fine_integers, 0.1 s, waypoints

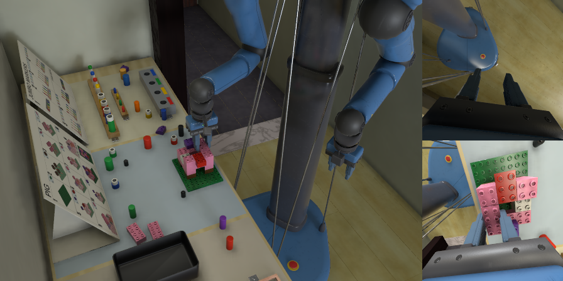R 217 -214 88, 0 0 -100, 86 -51 0, 30. L 73 217 108, -19 1 -98, 9 100 -1, 46. Base. Camera 1059 440 1056, -60 -44 -67, -59 81 0
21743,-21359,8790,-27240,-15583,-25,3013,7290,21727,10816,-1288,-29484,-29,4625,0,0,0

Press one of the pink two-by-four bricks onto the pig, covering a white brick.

21797,-21432,6989,-27305,-15607,-35,0,7356,21702,10840,-1288,-29480,-36,4625,-11,49,1
